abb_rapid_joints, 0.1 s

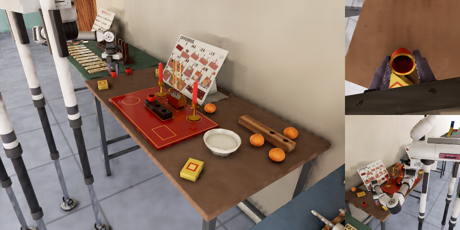R joints -84 77 103 132 108 90 -74, 570 92 57, 0 0 -100, 42 -91 0, 39. Torso joints 682. Base. Camera -406 -1113 631, 69 53 -50, 61 -79 1
MoveAbsJ [-84.3,76.9,102.6,132.0,108.1,89.6,-74.2], vmax, fine, tool0;
g_MoveTo 38.6;
Set_torso [681.7];
Set_base [0.0,0.0,0.0];

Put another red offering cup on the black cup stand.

MoveAbsJ [-80.4,78.5,99.3,136.2,104.6,91.8,-74.9], vmax, fine, tool0;
g_MoveTo 0.3;
Set_base [0.0,-0.2,0.0];
